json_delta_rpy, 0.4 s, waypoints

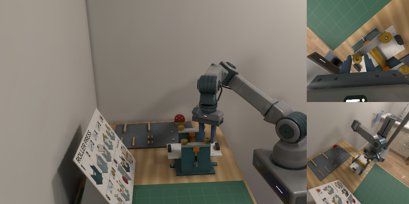R 448 41 162, 1 0 -100, 76 -65 1, 35. Base. Camera 790 1139 753, -11 -93 -35, -99 14 -4

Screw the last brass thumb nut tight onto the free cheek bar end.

{"arm": {"position": {"x": -0.6, "y": 0.5, "z": 0.3}, "rotation": {"roll": 0.0, "pitch": 0.5, "yaw": 25.5}, "grip": 0.33}}
